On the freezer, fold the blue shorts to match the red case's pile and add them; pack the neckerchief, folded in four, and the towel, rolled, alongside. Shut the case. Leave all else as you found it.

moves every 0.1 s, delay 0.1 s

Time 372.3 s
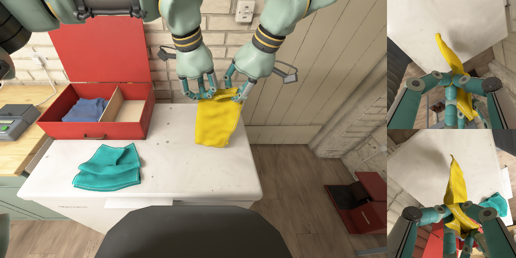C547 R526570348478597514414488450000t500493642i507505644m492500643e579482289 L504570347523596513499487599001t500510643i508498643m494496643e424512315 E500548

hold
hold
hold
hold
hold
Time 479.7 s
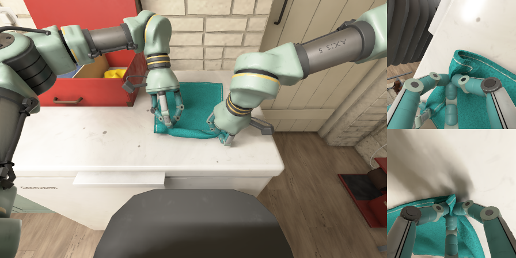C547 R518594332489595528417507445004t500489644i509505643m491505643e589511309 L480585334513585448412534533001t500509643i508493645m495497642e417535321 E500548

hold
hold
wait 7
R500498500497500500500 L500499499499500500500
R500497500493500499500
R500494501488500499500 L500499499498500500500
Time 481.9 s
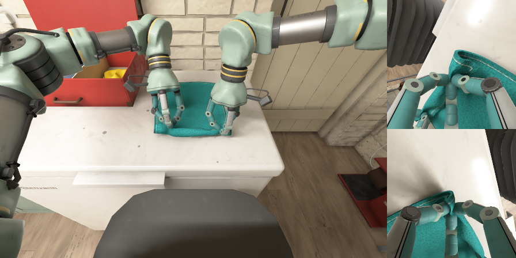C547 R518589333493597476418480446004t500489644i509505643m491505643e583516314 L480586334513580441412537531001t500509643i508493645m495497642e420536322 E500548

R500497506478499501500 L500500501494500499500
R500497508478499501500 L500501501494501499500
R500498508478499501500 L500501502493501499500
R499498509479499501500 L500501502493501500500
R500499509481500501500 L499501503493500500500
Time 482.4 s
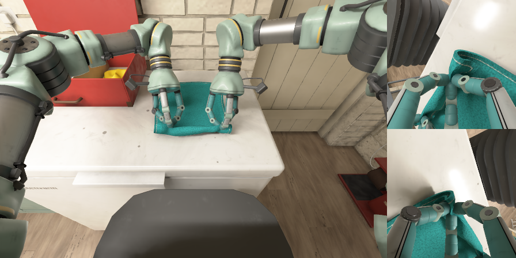C547 R518588335493584446419464454004t500489644i509505643m492505643e573522319 L480586335513574434413541528001t500509643i508493645m495497642e423537323 E500548

R500501510483500500500 L499502505493500500500
R500502510486500500500 L499504506493500499500
R499503511488499500500 L500505508493500499500
R499503511490499501500 L500505509494500500500
R499503509491499501500 L500504508495500500500
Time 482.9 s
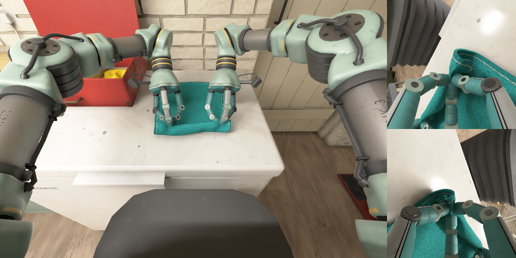C547 R518588339492569428419453464004t500490644i509505644m492505643e559529324 L480587337514566427413544524001t500509643i508493645m495497642e430538324 E500548

R499502507494500501500 L500503506
R498501503496500500500 L500501503i473518477
hold
hold
L500499497500500500500t500481488
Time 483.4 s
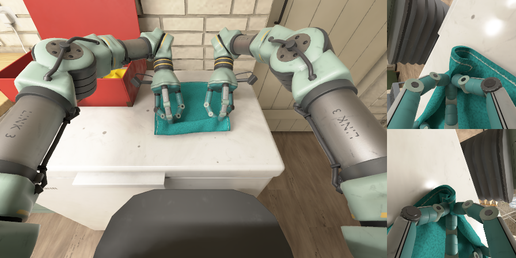C547 R518589343492562422420450468004t500490644i509505644m492505642e548536325 L480589341514563424413545522001t500509643i508493645m495497642e436539325 E500548

hold
hold
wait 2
L500499496
L500499495
hold
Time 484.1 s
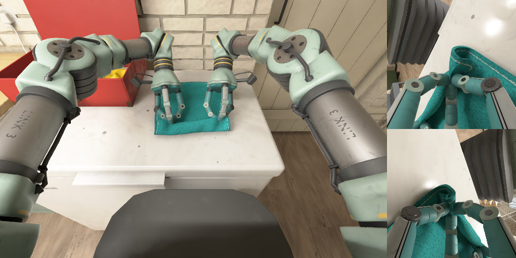C547 R518589343493562422420450468004t500490644i509505644m492505642e548536325 L480589341514563423413545522001t500509643i508493645m495497642e437539325 E500548

hold
hold
R501499497 L500500499
R501500498501500500500 L500499501500500499500
R500500500 L500499504
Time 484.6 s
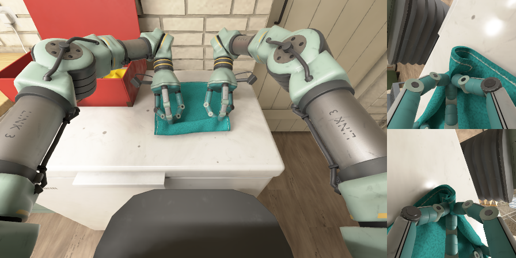C547 R518589344492562422420450468004t500490644i509505644m492505642e548536325 L480589340514563423414545522001t500509643i508493645m495497642e436539325 E500548

R500500501502500500500 L500499505501499499500
R499501502 L499500507501499499500
R500501501502500501500 L499500506502499498500
R500502501502500501500 L499500506
R501502501503501500500 L500501505
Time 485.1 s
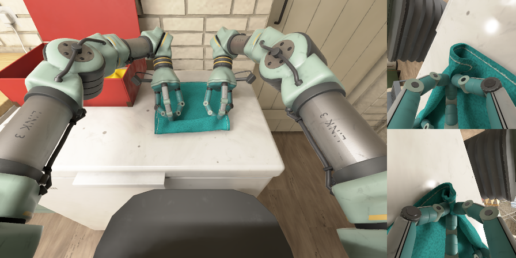C547 R517590346492563423420450467004t500490644i509505644m492505642e544537325 L479589344516563424414547521001t500509643i508493645m495497642e440540325 E500548

R500503500 L500503504502500499500
R501503500502500500500 L500504502503500500500
R501503499502500500500 L500505500503499500500
R501503498 L500505499
L500503498502500500500
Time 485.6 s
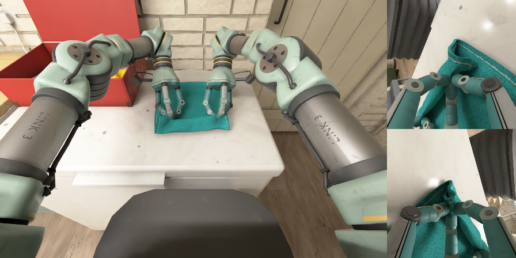C547 R517591348492566425420451466004t500490644i509505644m492505642e543539325 L479591347516566426414547522001t500509643i508493645m495497642e443541325 E500548

L500501497501500500500
hold
hold
R500499495
hold
hold
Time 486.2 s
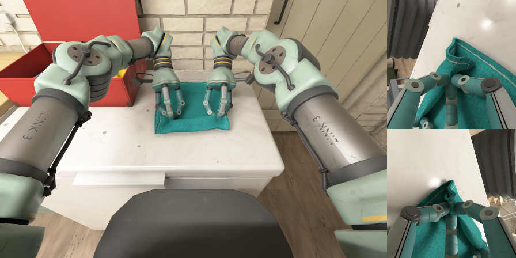C547 R517592348492566425420451466004t500490644i509505644m492505642e542540325 L479592347516566427414546523001t500509643i508493645m495497642e443541325 E500548

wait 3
R501498494
L499499495
hold
hold
L500499496
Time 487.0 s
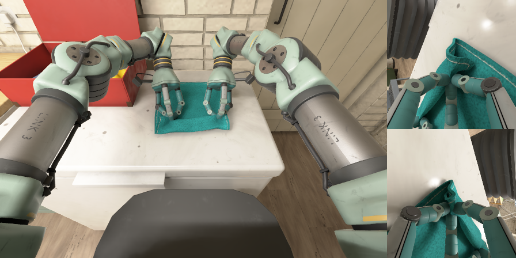C547 R517592348492566425420451466004t500490644i509505644m492505642e543539325 L479592347516566427414547523001t500509643i508493645m495497642e442541325 E500548

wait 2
Rt500518489i477487482m522488484 Lt500483490i475516479m519511485
Rt500508495i488493492m511494493 Lt500494496i487510490m508505494
Rt500494501i503502500m496502501 Lt500507502i503500499m493496503
Rt500489503i510506503m489506504 L500498496t500513504i511496502m486492505
Rt500488503i511507503m488507504 Lt500514504i512495502m484491506
Rt500492502 Lt500509502m489494503
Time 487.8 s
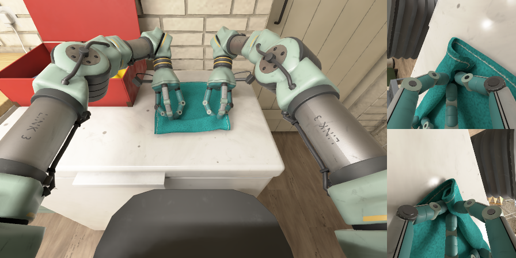C547 R517591348492566425420451466017t500482646i514508645m486507645e543539325 L479592347517566427414547523016t500517646i513492645m487493645e442541325 E500548

Rt500498500i503502501m497503501 L500499496t500503500i504498501m496498501
Rm500501500 Lt500499500
Lt500499500m501500500
R501498495
L500498496
hold
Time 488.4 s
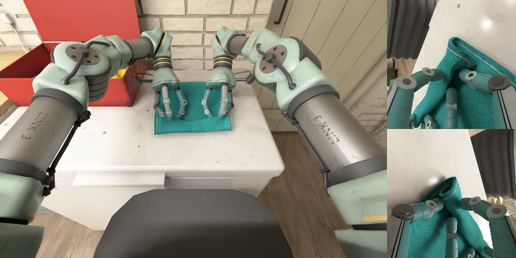C547 R518591348492566425420451466029t500478646i519511647m481511646e543539325 L479591347517566427414547523029t500522647i520489647m481489647e442541325 E500548

R500498495501500500500 L500498496501500500500
R500498497502500500500 L500498497503500500500
R501498498505500500500 L499498499505500501500
R501498500508501500500e516494501 L499498501508500501500
R501498502511501501500 L500498503510499501500
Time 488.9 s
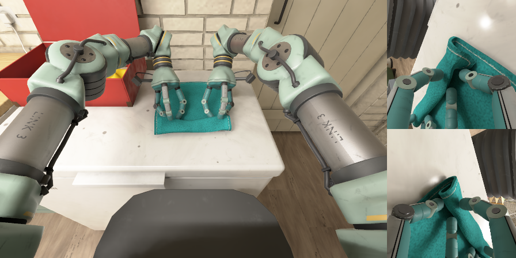C547 R518591349492568427420452464029t500478646i519511647m481511646e544538325 L479591348516569429414545524028t500522647i520489647m481489647e441541325 E500548

R500498504512501501500 L500498505512499501500
R500497507513501501500t500499500i501501500m499500500 L500497507513499501500t500501500m499499500
R499497509514501501500 L500497509514499501500
R500496510514501501500t500498500i502501500m498501500 L500496510514499501500t500502500i502499500m498499500
R500495507514501501500 L500494508514499501500
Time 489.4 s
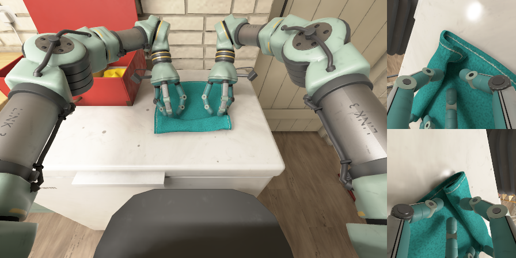C547 R517590353490580440420458457030t500477646i520512647m480511646e552532324 L479590352516580442413539531030t500523647i520489647m480488647e435537324 E500548

R501492504514501501500t500497500i503501500m497502500 L500492505514499501500t500503500i503498500m497499500
R501489500514502501500i502501500 L501489501514499501500
R500487498514502501500t500496500i503502500m497502500 L500487498514499501500t500504500i503498500m496498500
R500484497514501501500e526485493 L500485497514499501500
R500483497514501501500t500496500i503502500m497502500 L500484497514499501500t500504500i503498500m497498500
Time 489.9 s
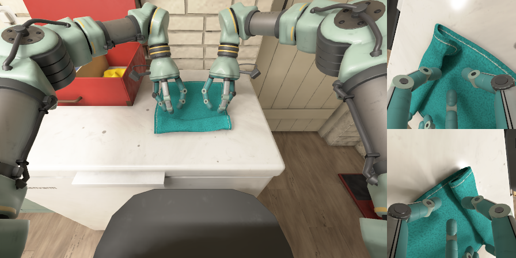C547 R518587355488590457419466451038t500473646i523513647m477514646e562524322 L479587354515590459412531537038t500527647i523487647m477487647e427533323 E500548

R500483497514501501500 L500484497513499501500
R500485497514501501500t500497500i503502500m497502500 L500485496513499501500t500503500i503498500m497498500
R500486495513501500500 L500486495513499501500
R499488494513501500500t500497500i503502500m497502500 L499487494513500501500t500503500i503498500m497498500
R499489491513501499500 L499489491513500502500
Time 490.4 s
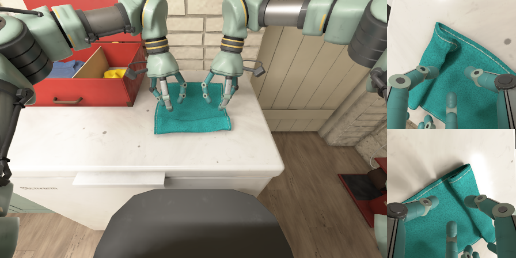C547 R517582355487596476419476447046t500469646i527516647m473516647e573519318 L479582354514596477411522540046t500531647i527484647m473484647e419528320 E500548

R499490488513501499500t500496500i503502500m497502500 L498489489514500502500t500504500i503498500m497498500
R499489486514501499500 L498490485514499502500
R499490484514501499500t500497500i503502500m497501500 L497490483513499502500t500503500i503498500m497498500
R498491482514500499500t500498500 L496491481513499502500
R498492481513500499500t500497500i503502500m497501500 L496491480513499502500t500503500i503499500m497498500
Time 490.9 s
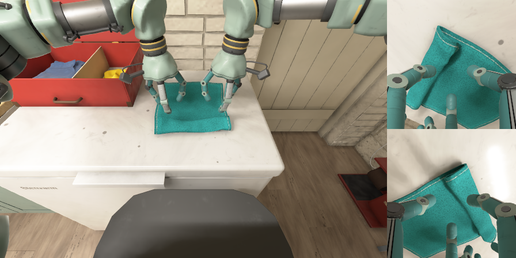C547 R517579351488599495418488444055t500464646i531518647m469518647e581513313 L478579349511599496410511543055t500536647i531482647m469482647e412525317 E500548

R498493481512500498500 L496493480512499502500m498499500
R498494482511501499500t500498500i502501500m498501500 L496494481511500502500i502499500m498499500
R498495484509501499500 L496495484509500501500
R499496488506500500500m499501500 L497496487506500501500
R500497493504500500500
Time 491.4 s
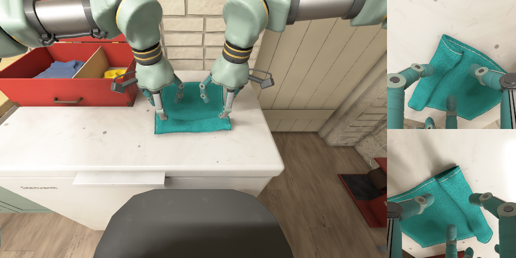C547 R516576345490599511418498444061t500461646i533519647m467519647e585508309 L476576343508599513410502543061t500538647i533481647m467481647e406522313 E500548

hold
L500499499501500500500
hold
L500499499
L500499498500500500500
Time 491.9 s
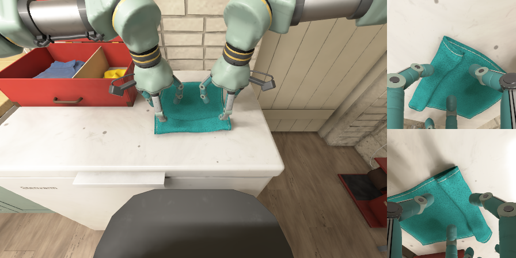C547 R516576344490599514418499443061t500461646i533519647m466519647e586507308 L476576342508599515410501543061t500538647i533481647m467481647e405521312 E500548

hold
R500499500 L500499500
L500499501
hold
R500499500
hold
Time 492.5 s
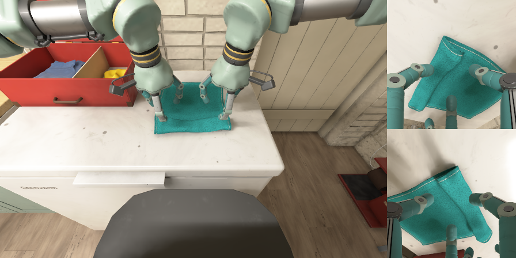C547 R516576344490599514418499443061t500461646i533519647m466519647e586507308 L476576342508599515410501543061t500538647i533481647m467481647e405521312 E500548

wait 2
R500501497t500504500i495497500m504497500 L501501497t500494500i495503500m505503500
R500504495501501499500 L500504495501500501500
R501508493t500504500m504498500 L500507492
R501511492502501498500i496498499m503498499 L500510489502501502500t500494498i492505498m508505498
R501513491503501498500t500509498i488493496m512493496 L500513488502501502500t500500499i499501500m501501500
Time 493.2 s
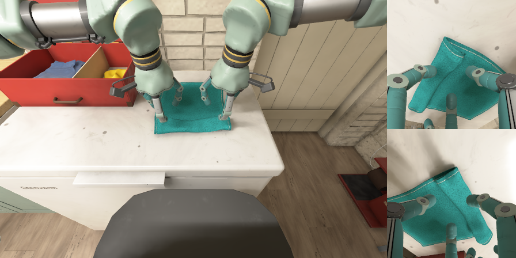C547 R516577343491599514417500444053t500465646i529517647m470517647e586507308 L476578341507599515410500543051t500533647i529483647m471483647e405522313 E500548

R501515492t500502500i496498499m503498499 L500515489503501502500t500501500
R501516493503501499500t500508498i491495497m509495497 L500517492503500502500
R500517495503501499500t500497501i506503502m495503502 L500517494
R500517497 L500518496502500501500
R500518498502500499500 L500518498
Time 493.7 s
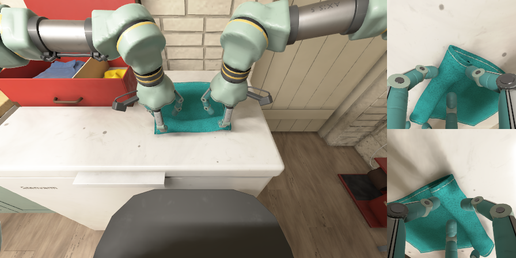C547 R517584341493598518416504445036t500472645i521512644m478513644e586509310 L476584338504598519410496544048t500533647i528484647m472484647e405525314 E500548

R500517499e497507505 L500517498502501500500
R500516499501500500500 L500516499
R500514499501500500500 L500513499
R500511499 L500510500501500500500
L500506500
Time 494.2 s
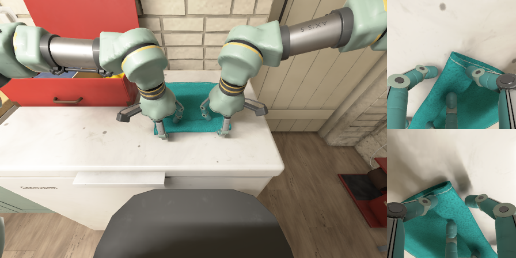C547 R517591341494598520416506445048t500468646i527516647m472516646e585512311 L476591338504598521411495545049t500533647i528484647m472484647e405529315 E500548

L500503499
hold
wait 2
Lt500499500m500499500
R500500499t500503500i496498499m503498500 Lt500497500i496502499m504502499
Rt500509497i487493495m512493496 Lt500492498i489506497m510506497
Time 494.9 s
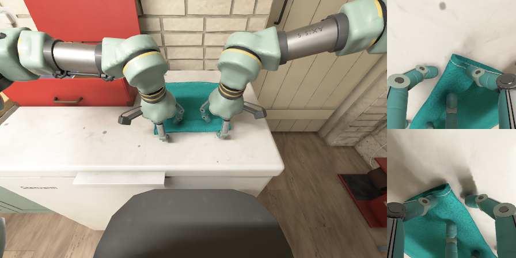C547 R517593341494598520416506445048t500467646i527516647m472516646e585513312 L476593338504598521411494544049t500533647i528484647m472484647e405530315 E500548

Rt500518493i477487489m522487490 Lt500485495i480511492m520511492
R500501499501500500500t500525489i471483483m530483483 L500500499t500477491i472516485m528516485
Rt500521491i477486486m525486485 L500500499501500500500t500479491i476514485m525514485
R500500499502500500500t500512496i486493494m516492492 L500499499502500500500t500489496i488507494m513507494
Rt500509497i488494495m514492493 L499499499t500494499i492505497m508504498
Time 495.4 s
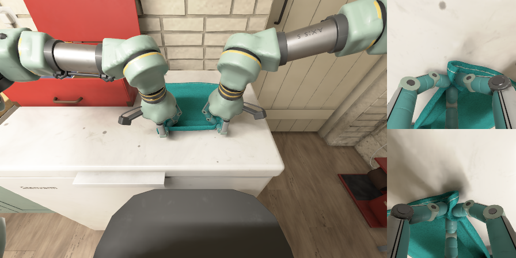C547 R517593341494598521416506446009t500485640i509504638m489506640e585513312 L476593338504598521411494544007t500514641i508495639m491495639e405530315 E500548

R501499499502500500500t500508498i489495496m513493494 L499499499502499500500t500497500i495503499m505502499
R501500499503500501500t500510496i488494494m515492492 L499499499503499500500t500495498i493504497m507504497
R500500500503500501500t500509497i490495495m512494494 L500500499503500501500t500495499i494503498m506503498
R500500499503500500500t500510497i489495495m513493494 L500500499503500501500t500492497i491506496m510505496
R500500499503500500500t500509497i490495495 L500500499504500501500i490506495
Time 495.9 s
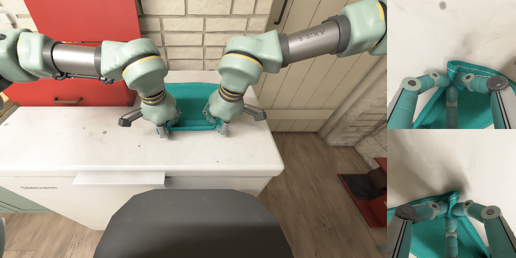C547 R517593341493597524416508446009t500486643i509504641m489506642e586513312 L476593338504597525410493544008t500515643i509495641m490495641e405530315 E500548

R500500499504500500500t500515492i482490488m521488486 L500500499504500500500t500485492i482511488m519510488
R500501499504500500500t500516491i481489487m522487485 L500500499504500500500
R500501499505501500500t500519489i478488484m524486482 L500500499504500500500t500481489i478512484m522512484
R500501499505500501500i477488483m525486481 L499500499505500500500t500481489i478513483m523512483
R501501499506500501500 L499499499506500500500t500481489i477513483m523513483
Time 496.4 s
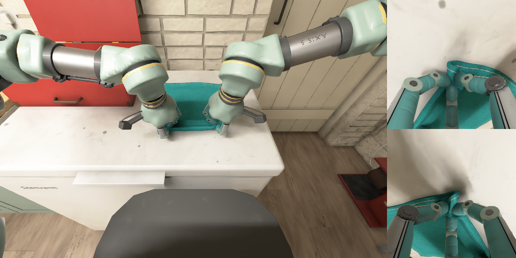C547 R517593341493595529416511446007t500487644i508504642m489506643e585512312 L476594338504595530410490543006t500513644i508495642m491496642e405530315 E500548

R501501499506500501500t500519489i477487483 L499500498506500500500
R501501499505500500500m525485481 L500500499505499500500
L500500499t500481488m524513482
R501501499502501500500 L500499499502500501500
Rt500519488
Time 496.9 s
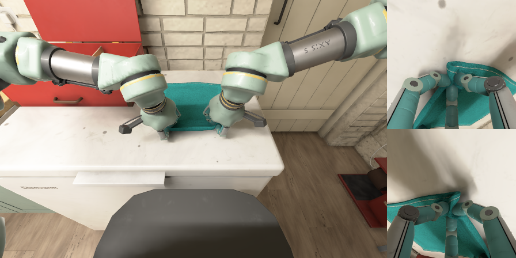C547 R517593341492593536416514447007t500487644i508504642m489506643e586512311 L476594338503593537410487542005t500513644i508495642m491496642e405530315 E500548

Rm526485480 L500499499501500500500
hold
hold
hold
hold
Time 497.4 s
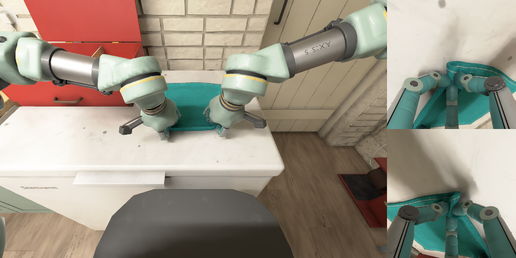C547 R517593341492592537416514448007t500487644i508504642m489506644e586512311 L476594338503593538410486542005t500513644i508495642m491496642e405529315 E500548

hold
hold
Lt500480488
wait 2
R501499498498500500500 L499498498498500500500
R501498496496500500500 L499496495497500500500
R501496493494500500500 L499494492494500500500
R501494489492500500500 L500493490493500500500i477514482
R501493487490499500500i477487482 L500493487491500500500
R500492485489499500500 L500492485489500500500
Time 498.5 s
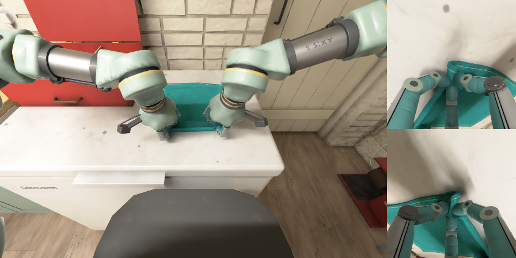C547 R517593339492594532416511447007t500487644i508504642m489506644e586512311 L476593336503594533410488543005t500513644i508495642m491496642e405529315 E500548

R500493483486499500500 L500493483486501499500
R500494482483499500500 L499494482483501499500
R500495482481499500500 L499495482481501498500
R500495484480499500500e498504503 L500495484480501498500
R501495488480500500500 L500495489479501497500
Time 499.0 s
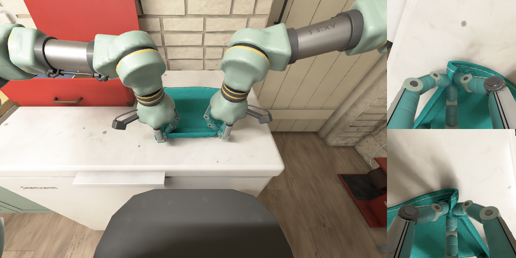C547 R517591332492599512417500445007t500487644i508504642m489506644e587512311 L476591329505599513411498545005t500513644i508495643m491495643e404529315 E500548

R500495494479500500500 L500495494479501497500
R500495499479500501500 L500495500479501497500i476514481
R500495504479500501500 L500495504480501498500
R501495507479500501500 L500495507479501498500
R501495508479500501500 L500495509479502497500
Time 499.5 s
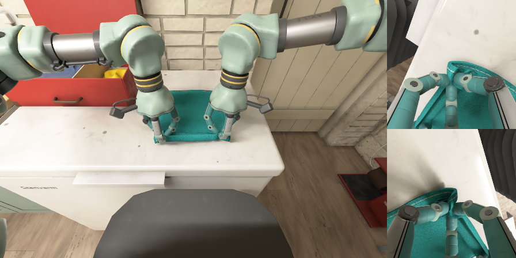C547 R517589329492598483417484447007t500488643i508504643m490506643e585515313 L476589326509598483412515544005t500512644i508495643m491495643e404532315 E500548

R500496509479500501500 L500496511479502497500
R500497510479500501500i476487481 L499497511480502497500
R500497511479500501500m525485481 L499498512480502498500
R500497511479500501500 L499498513480502498500
R500498512479500501500t500519489 L500498514479502498500
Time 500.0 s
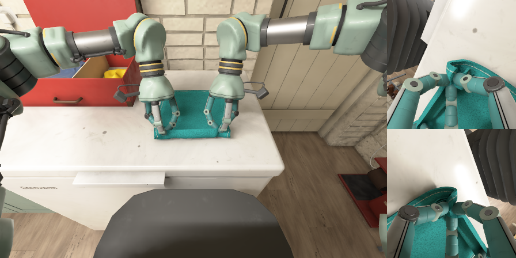C547 R517588332491588454417468455006t500488643i508504643m490506643e578521318 L476588330511589455414531539005t500512643i508494643m491495643e410535318 E500548

R500499513480500502500 L500498515480501498500
R500500513482500502500 L500499515482501498500
R501500513485500501500 L500500515485501498500
R501501512487500501500i475486480 L500501514487501498500
R500502511490500501500 L500502513490501499500
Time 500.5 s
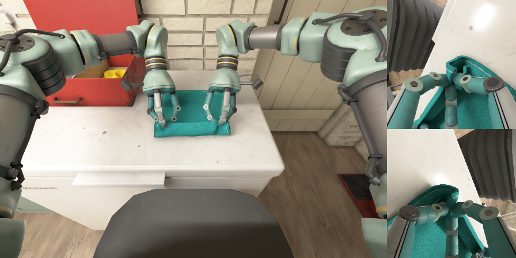C547 R517587337489572432417455466006t500488643i509505643m490507643e565528322 L476587336513572432415543531005t500512643i508494644m492494643e422536322 E500548

R500503509492499501500 L500502511492500499500
R500502506494499500500 L500502508495500499500
R500501502 L500501504497500499500
hold
R500499498500500500500
